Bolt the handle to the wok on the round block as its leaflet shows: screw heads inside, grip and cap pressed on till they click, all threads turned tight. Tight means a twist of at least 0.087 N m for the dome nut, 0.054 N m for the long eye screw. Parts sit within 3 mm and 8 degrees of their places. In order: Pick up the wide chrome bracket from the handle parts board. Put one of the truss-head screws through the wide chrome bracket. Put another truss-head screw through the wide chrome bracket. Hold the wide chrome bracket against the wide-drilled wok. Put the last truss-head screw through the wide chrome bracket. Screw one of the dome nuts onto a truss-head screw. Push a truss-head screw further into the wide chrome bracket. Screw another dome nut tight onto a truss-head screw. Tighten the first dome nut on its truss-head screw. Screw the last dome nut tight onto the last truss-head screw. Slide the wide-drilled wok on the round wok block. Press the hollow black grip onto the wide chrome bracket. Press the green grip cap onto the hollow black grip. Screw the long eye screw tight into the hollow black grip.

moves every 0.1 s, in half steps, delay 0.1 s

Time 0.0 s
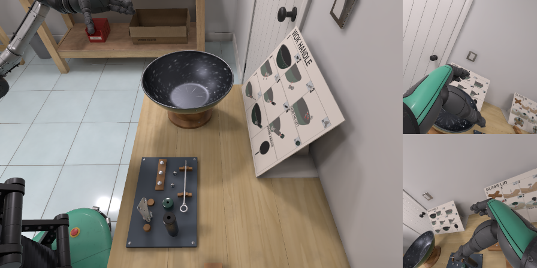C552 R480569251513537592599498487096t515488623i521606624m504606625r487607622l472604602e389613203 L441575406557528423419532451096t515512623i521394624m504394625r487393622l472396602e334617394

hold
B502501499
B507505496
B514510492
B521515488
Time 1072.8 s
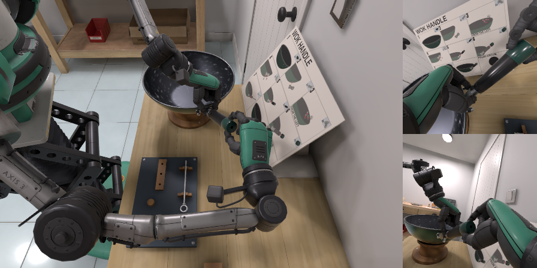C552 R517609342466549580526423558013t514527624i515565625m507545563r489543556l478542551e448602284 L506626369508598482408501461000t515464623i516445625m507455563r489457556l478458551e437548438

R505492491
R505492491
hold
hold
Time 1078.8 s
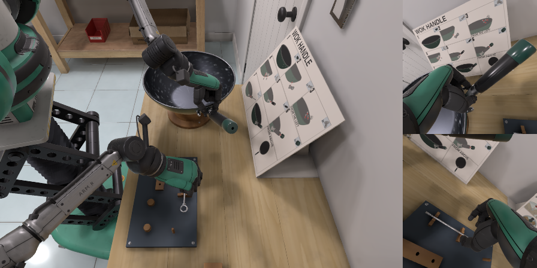C552 R488649324500600501600500502024t515520624i515574625m506543574r490540566l479539560e417584251 L506626369508598482408501461000t516464623i517445625m507455563r489457556l478458551e438548437

hold
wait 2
Lt505465481
hold
R500500500500502500500
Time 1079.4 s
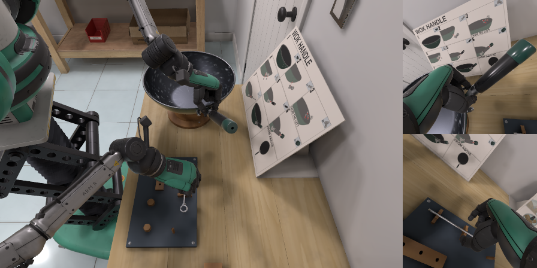C552 R487652324500600500600500501024t515520624i515574625m506543574r490540566l479539560e416588253 L506626369509598482408501461000t516464623i517445625m507455563r489457556l478458551e438548437

hold
hold
R500498500
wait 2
Rt500496501i500505501
Rt499487501i499513501
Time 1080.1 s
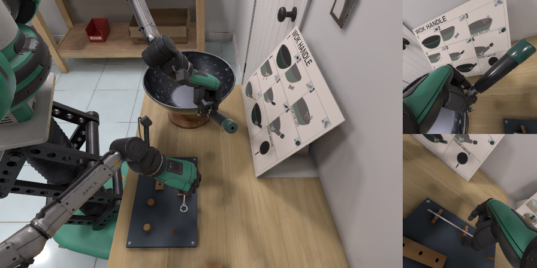C552 R487652324500600500600500500024t515520624i515574625m506543574r490540566l479539560e416589253 L506626369508598482408501461000t516464623i517445625m507455563r489457556l478458551e438548438

Rt500480501i499523500
Rt500474498i500523498
Rt501480497i501516498
Ri501510498
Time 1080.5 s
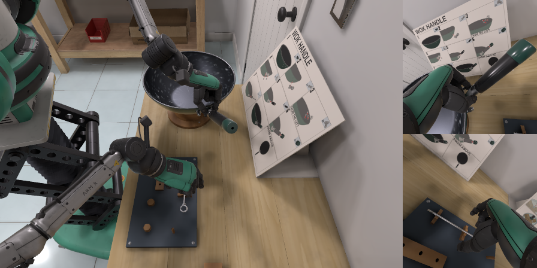C552 R487652324500600500600500500055t515500626i514596626m506543574r490540566l479539560e416589253 L506626369508598482408501461000t516464623i517445625m507455563r489457556l478458551e438548438

Rt500495499
hold
hold
Rt500511501i500495501
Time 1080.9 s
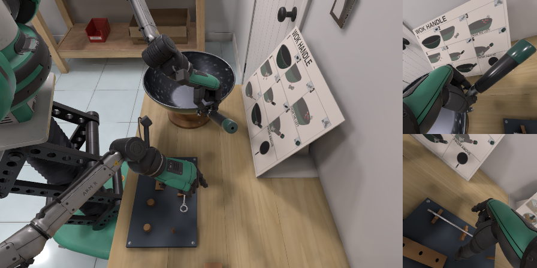C552 R487652324500600500600500500071t515488623i515604624m506543574r490540566l479539560e416589253 L506626369508598482408501461000t516464623i517445625m507455563r489457556l478458551e438548438

Rt500512501i500489501
Rt500512501i500488501
Rt500509498i500492499
Rt500510492i500492491
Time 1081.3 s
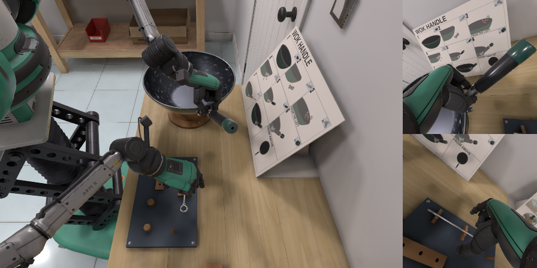C552 R487652324500600500600500500054t515499624i515593626m506543574r490540566l479539560e416589253 L506626369508598482408501461000t516464623i517445625m507455563r489457556l478458551e438548437

Rt501513483i500490485
Rt501510485i501489484
Rt500510489i501490489
Rt500511496i501490496
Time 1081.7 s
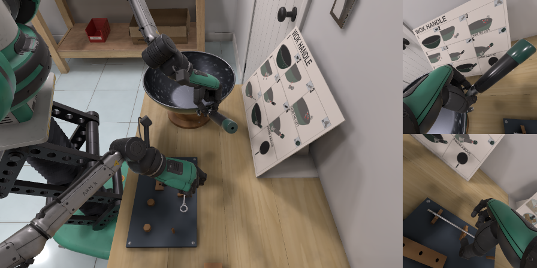C552 R487652324500600500600500500033t517514610i516580612m506543574r490540566l479539560e416589253 L506626369508598482408501461000t516464623i517445625m507455563r489457556l478458551e438548437

Rt501510499i501491499
Rt501505500i500499500
Rt500502499i500497498m500500498r500500498l500500499
Rt500497500i501496500m501500500r500499500l501500500
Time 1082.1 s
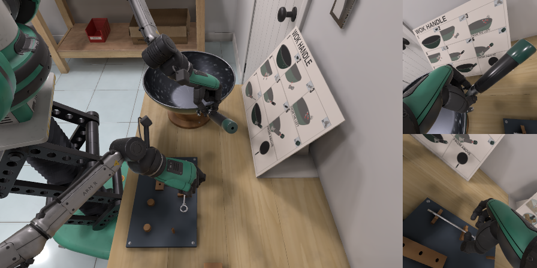C552 R487652324500600500600500500017t517525607i517569608m506543574r490540566l479539560e416589253 L506626369508598482408501461000t516464623i517445625m507455563r489457556l478458551e438548437

Rt500501500m500500501r500499500
Rt500503500i500496501m500500501r500500501
hold
Rt501504500
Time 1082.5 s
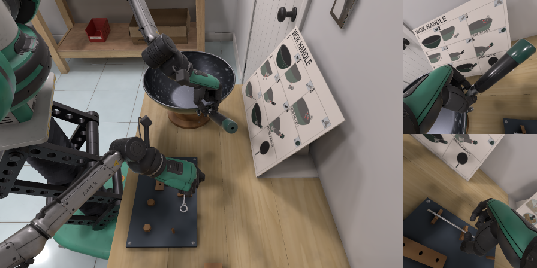C552 R487652324500600500600500500013t517526606i518565608m506543574r490540566l479539560e416589253 L506626369508598482408501461000t516464623i517445625m507455563r489457556l478458551e438548437

Rt501502499i501496498m500500499r500500499l500500499
Rt500499500i500499500m500501500r500500499l499500500
Rt500500499i500499500m500501500l499500500
Rt500501501i500502501m500500501r500500501l500500501
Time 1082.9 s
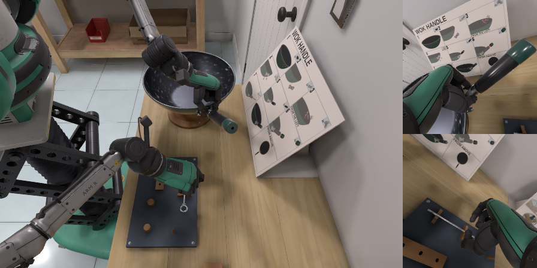C552 R487652324500600500600500500011t518528606i518563607m506544574r490540565l478539559e416589253 L506626369508598482408501461000t516464623i517445625m507455563r489457556l478458551e438548437

Ri500501500l501500500
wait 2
R500516500t500501500i500499500
R499532503
R497542504
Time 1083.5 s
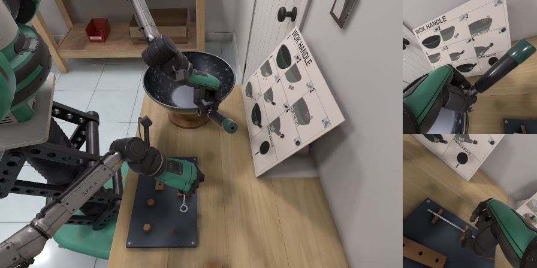C552 R488653324500600500600500500009t518530607i518564608m506544575r490540566l479539560e416589254 L506626369509598482408501461000t516464623i517445625m507455563r489457556l478458551e438548437

R499540503
R498530501
R498518501
R500510500
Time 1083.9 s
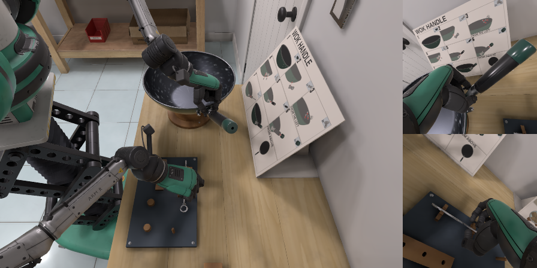C552 R487661325500600500600500500008t518530607i518564608m506543575r490540566l479539560e414595256 L506626369508598482408501461000t516464623i517445625m507455563r489457556l478458551e438548437

R500508500
hold
hold
hold
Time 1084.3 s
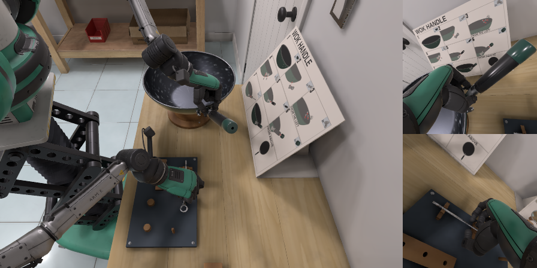C552 R487663325500600500600500500008t518530607i518564608m506543575r490540566l479539560e414596256 L506626369508598482408501461000t516464623i517445625m507455563r489457556l478458551e438548438

Rt500504500i500495500
hold
Rt500504500i501495500
Ri501495500
Rt500502499i501495500
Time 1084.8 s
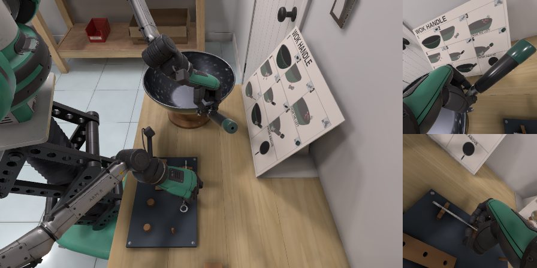C552 R487663325500600500600500500003t518534607i518559608m506543574r490540566l479539560e414596256 L506626369508598482408501461000t516464623i517445625m507455563r489457556l478458551e438548438

Rt500502499i500495500
Rt500503500i500495500
Rt500503500
Rt500499500i500499499
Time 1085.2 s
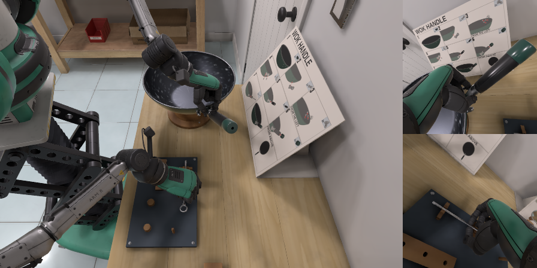C552 R487663325500600500600500500000t518536607i519553609m506543574r490540566l479539560e414596256 L506626369508598482408501461000t516464623i517445625m507455563r489457556l478458551e438548437

Rt500502498i501497497m500500498r500500498l500500499
Rt500505497i501494496m500500497r500500497l500500497
Rt501506496i501494496m500500497l501500497
Rt501506497i501493497m500500497r500500497
